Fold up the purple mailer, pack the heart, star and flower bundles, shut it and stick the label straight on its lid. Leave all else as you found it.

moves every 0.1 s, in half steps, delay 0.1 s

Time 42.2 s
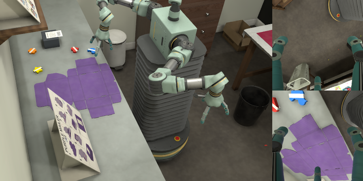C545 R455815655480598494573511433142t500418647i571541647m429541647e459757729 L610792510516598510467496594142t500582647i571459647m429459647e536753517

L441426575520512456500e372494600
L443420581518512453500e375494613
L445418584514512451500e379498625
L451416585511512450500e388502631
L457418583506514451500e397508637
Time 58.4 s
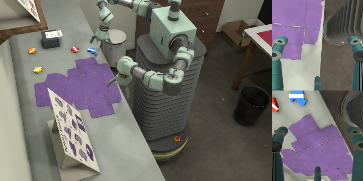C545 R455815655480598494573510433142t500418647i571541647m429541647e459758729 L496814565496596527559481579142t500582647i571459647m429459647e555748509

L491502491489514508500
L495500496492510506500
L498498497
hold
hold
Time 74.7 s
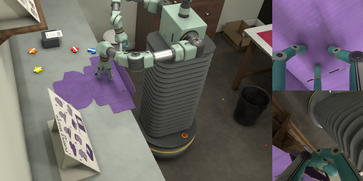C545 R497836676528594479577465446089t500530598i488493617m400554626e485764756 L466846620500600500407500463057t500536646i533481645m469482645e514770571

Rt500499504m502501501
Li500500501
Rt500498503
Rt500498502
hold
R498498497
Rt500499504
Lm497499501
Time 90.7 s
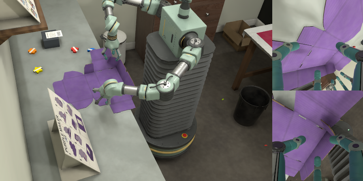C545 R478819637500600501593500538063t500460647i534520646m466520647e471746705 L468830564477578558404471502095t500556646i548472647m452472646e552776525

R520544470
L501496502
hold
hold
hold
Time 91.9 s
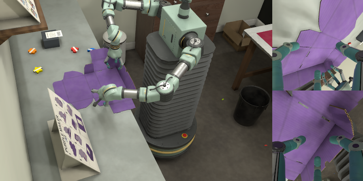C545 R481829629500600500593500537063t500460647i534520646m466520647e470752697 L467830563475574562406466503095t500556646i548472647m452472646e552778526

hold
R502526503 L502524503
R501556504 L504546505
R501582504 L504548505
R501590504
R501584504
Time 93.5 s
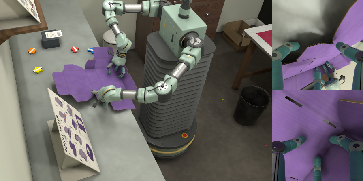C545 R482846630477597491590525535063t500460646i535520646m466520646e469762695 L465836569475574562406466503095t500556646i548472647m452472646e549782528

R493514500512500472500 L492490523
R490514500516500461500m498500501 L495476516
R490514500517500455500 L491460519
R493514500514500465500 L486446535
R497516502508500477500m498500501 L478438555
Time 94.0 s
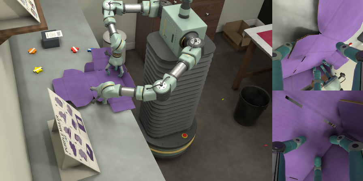C545 R481846629495600498593505537063t500461646i534520647m466520647e469763695 L463833572475574562406466503095t500556646i548472647m452472646e548781529

L472446577
Rt500498501i501499501 L465460592i498501500
Rm497500501 L463490599
Rt500497501 L462518597i497502500
Rm497500501 L466548586
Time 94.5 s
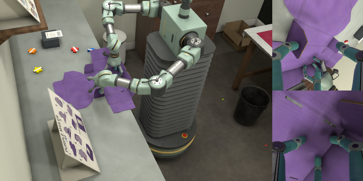C545 R481845629501600501593499536063t500461646i534521647m466520647e469763695 L458826586475574562406466503096t500556646i549472647m452472646e542777533

Ri501499501 L473564569i496502500
Rm497500501 L487540537
L501502504
Rt500497501i501498501m496500501 L511466477
L517450463
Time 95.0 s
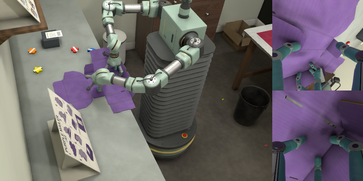C545 R481845629501600501593499537063t500461646i534520647m466520647e469763694 L454832595476574562406467503093t500556646i545474646m452472646e536782539

L521454450i501499500
Rt500497501 L523466444
Ri501499500 L526480437i502499500
L526486437
Rt500497501 L519490451
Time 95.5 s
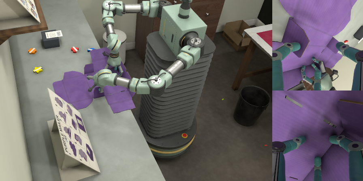C545 R481845629501600501593499537063t500460646i534520647m466520647e469763695 L458826586475574562406466503094t500556646i546473646m452472646e541777534

hold
Rm495500500 L506496488
hold
hold
Rt500496501i501498501
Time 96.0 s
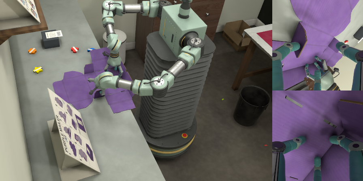C545 R481846629501600500593499536064t500461646i535520646m464520646e469763695 L460825580475574562406466503094t500556646i547473646m452472646e544777531

hold
hold
Rm498501501 L498500501
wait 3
Rm499501501
Ri502498501
hold
Rt500496502m499502501
L522500499
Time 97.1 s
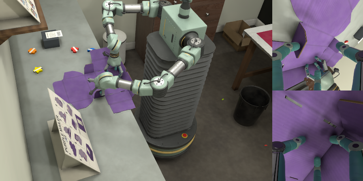C545 R481845629501600500593499536064t500460646i535520646m464519646e469763695 L460825580475574562406466503094t500556646i547473646m452472646e544777531

Rm500502501 L560500494
L598502488
Rt500495501 L624504484
L634504484
Ri501498501 L636506483
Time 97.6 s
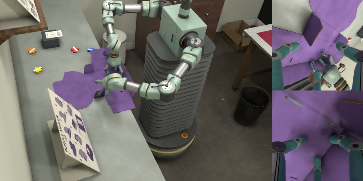C545 R481845629501600500593499536064t500461647i535520647m465520647e469763695 L476826578475574562406466503094t500556646i547473646m452472646e558777522

Rt500495501m500502501 L635506488e618494451
L635508498
Rm501502501 L632514515
L630520532
Rt500494501m501502500 L625524545
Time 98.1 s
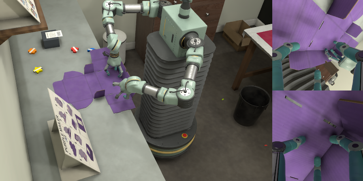C545 R481845629501600500593499536064t500460647i535520647m465520647e469763695 L499828577475574562406466502094t500556646i547473646m452472646e576777515

L623528554
L595524562
L546520570
L492502557
Rt500495501m501503500 L450482529
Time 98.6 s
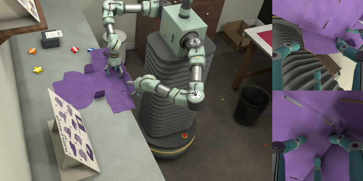C545 R481845629501600501593499536064t500460647i535519647m465519647e469763695 L517832587475574562406466503094t500556646i547473646m452472646e590778513

L425462505e433486509
Ri501500500 L411452500
L407454515i501500500
L409460541
L421470568500498500500
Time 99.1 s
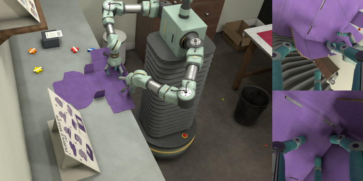C545 R481846629501600500593499536064t500460646i535520646m465521646e469763695 L501826591476574563406467503096t500555646i549471646m452472646e574777516

Ri501499501m501501501 L439482589i498502500
L464496600500492500500i497503500
L489506604498482501500
Rt500494502 L515514595498474501500
Ri500499501 L534520584500472500500i497502501
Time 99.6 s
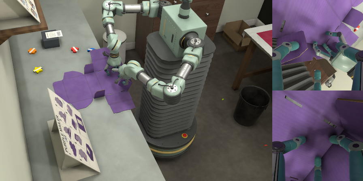C545 R481845629501600500593499536064t500460646i535520646m465521647e469763695 L494825606473575561406467498095t500555646i549473646m452472646e561777521

Rm501500501 L528512552i497501501
L500498507503498500500
L477484462501514502500
L469478426500526500500i499499500
Ri501500501 L483480406500526500500
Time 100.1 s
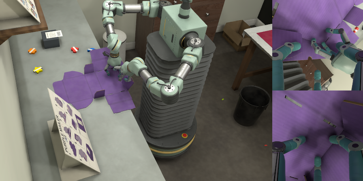C545 R481845629501600500593499536064t500460647i535520647m465520647e469763695 L495825609470575559406466495093t500555646i546474647m452472646e559778522

L508486398i501498500
Rm501500500 L531494393503510500500
Rt500494501 L549502388e599488463
L548506403i501500499
L536504434
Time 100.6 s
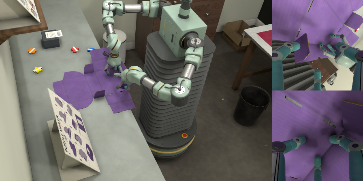C545 R481845629501600500593499536064t500460647i535520647m465520647e469763695 L498824591475574562406466502094t500556646i547473647m452472646e569776517

Rt500495501
Ri500501501
hold
hold
hold
L521502468
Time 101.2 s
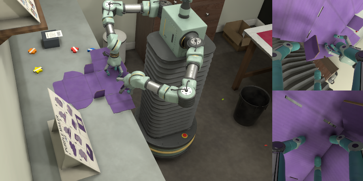C545 R481845629501600500593499536064t500460647i535520647m465520647e469763695 L502825585475574563406466503094t500556646i547473646m452472646e577774514

L538510433
Rt500495501m501499500 L554526404
L557542394
Rt500496501 L557554394
L551564401
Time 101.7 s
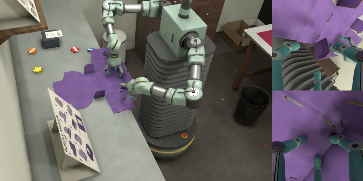C545 R481845629501600501593499536064t500460646i535520647m465520647e469763695 L509829571475574563406466502094t500556646i547473646m452472646e591775512

L535576430
Ri501501500 L515584467
L487566519
R501516504 L468534558497500500500
Ri500501501m501499500 L466472562494500499500
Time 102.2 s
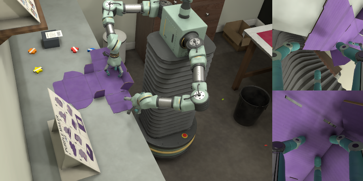C545 R481845629501600501593499536064t500460646i535520646m465520646e469763695 L514842561475574563406466502094t500556646i547473646m452472646e595779512

L475418550490500497500e464466499
Rt500496501 L479382542486500495500e463442497
Rm501498500 L475368548481500491500
L467374566479500491500i500500501
L455382585476500490500
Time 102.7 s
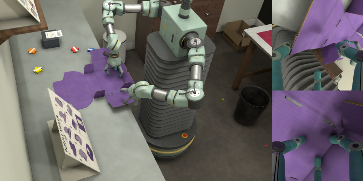C545 R481845629501600501593499536064t500460646i535520646m465520646e469763695 L509830570477578558405469504095t500556646i548472646m452472646e587773512

L446400599474500492500i499501501
L437418610474500492500i497502500
L431442617474500492500i497503500
Rt500497501 L434464610476500490500i497503500
L461484563485500493500i497503500
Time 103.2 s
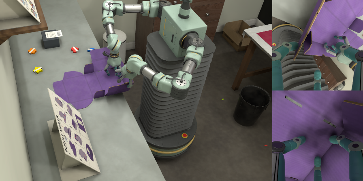C545 R481845629501600501593499536064t500460646i535520646m465520646e469763695 L499812588482588545403476509096t500555646i549471647m452472646e564762518

Ri501501501 L493498507496500498500i497503500
Ri501501501 L519506459507500503500i497503500
L535512435512500506500
L537522429512500506500
L537534429512500506500
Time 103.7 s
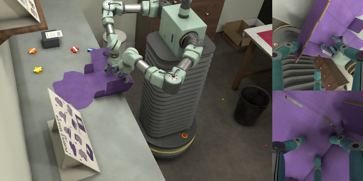C545 R481846629501600501593499537064t500460646i534520646m466520646e469763694 L496811590484589542403478510094t500555646i547473647m452472646e559760521

L535542433511500505500
L535544433512500503500i499500500
Rm501498501 L534538428507500503500
Rt500497502 L534530424503500500500i501499500e564506483
L534522421497500500500i501499500e559498486
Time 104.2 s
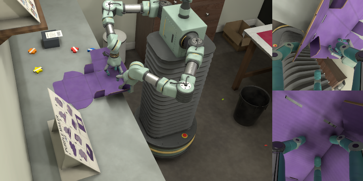C545 R481845629501600501593499536064t500460646i535520647m466520646e469763695 L504819576481585549404474508093t500555646i546474647m452472646e578767514

Rm501499501 L532518425496500498500
Rt500496501 L523512444496500498500i501499500
Rm500499500 L514508468496500498500
hold
hold
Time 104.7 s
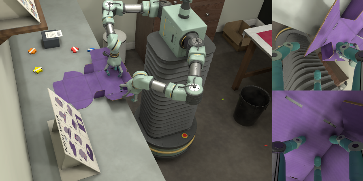C545 R481845629501600500593499536063t500460647i535520647m466520647e469763695 L508822564481586547404475508094t500556646i547473647m452472646e585766512

hold
hold
R505472496500498500500t500489500i507504500m494502500 L473482493482508496500
R510430490500498503500t500488500i508505500m493503500 L447466484464518491500
R528400487t500488500i508505500m493504500 L422452478448526486500
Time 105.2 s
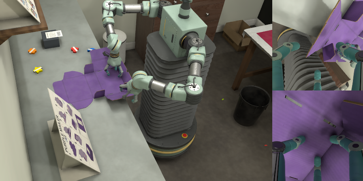C545 R482845629501600501593499537070t500455647i537522647m464520647e469763695 L507822563483588544404476511094t500555646i547473647m452472646e584766512

R546390489t500499500i502501500m497502500 L414444476439530485500
R564398493t500504500i499499500m500501500e510432483 L414442476437530484500
R574412493e511440477 L415444478438530486500
R584444493 L416460490452526488500
R587486494 L414482504468524494500
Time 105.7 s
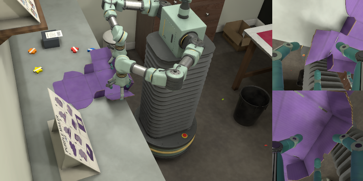C545 R492825626499600500593501537078t500453647i541523647m460523647e471749691 L489812557498600508407496537094t500556646i548473647m452472646e555749524

R569544497t500501500 L414502518483520497500
R539586499499500498500 L416516527492518499500
R496590495496500495500 L416520531496518501500
R464570491493500490500 L418522533498516501500
R441546486492500489500 L418520533500516503500
